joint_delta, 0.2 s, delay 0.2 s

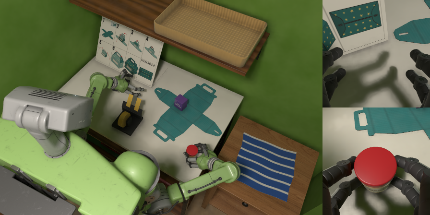R joints 44 -34 82 49 104 -137 46, 432 -270 41, 35 71 -62, 90 -44 0, 49, tips 18 -33 147, 18 32 147, -18 31 147, -18 -32 147. L joints 10 -10 58 58 54 -79 71, 667 174 58, 66 -38 -64, -50 -87 0, 100, tips 18 58 146, 18 -58 147, -18 -58 147, -18 58 147. Torso joints 616. Base. Camera -136 -387 1232, 51 25 -82, 44 -90 -1

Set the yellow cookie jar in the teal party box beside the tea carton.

R499500506498504497506482t500510497i500485496m500486496r500515496 Lt500500501i500500500m500500500r500500500 B500500500
